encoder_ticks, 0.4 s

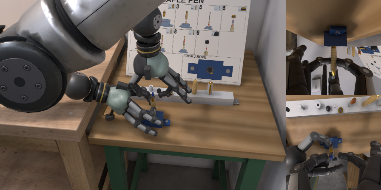R joints -8 124 -10 135 -57 8 -120, 339 -437 922, 1 -8 -100, -22 -97 8, 23, tips 0 -22 129, 23 95 135, 0 19 131, -23 96 134. L joints 66 -13 -104 78 -8 -7 -26, 340 -439 881, -6 -93 -37, 99 -10 9, 7, tips 0 14 128, 23 -77 145, 0 -11 131, -23 -77 145. Torso joints 690. Base. Camera -276 -383 1405, 79 -3 -61, -6 -100 -4
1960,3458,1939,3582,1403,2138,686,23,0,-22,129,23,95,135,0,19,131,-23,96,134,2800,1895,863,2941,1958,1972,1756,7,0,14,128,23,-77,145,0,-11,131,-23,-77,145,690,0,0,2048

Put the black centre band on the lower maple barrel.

1996,3469,1943,3580,1384,2183,765,23,0,-21,129,23,102,130,0,19,131,-23,102,130,2801,1895,863,2941,1958,1971,1755,0,0,-2,117,23,-77,145,0,18,108,-23,-77,145,691,0,0,2048
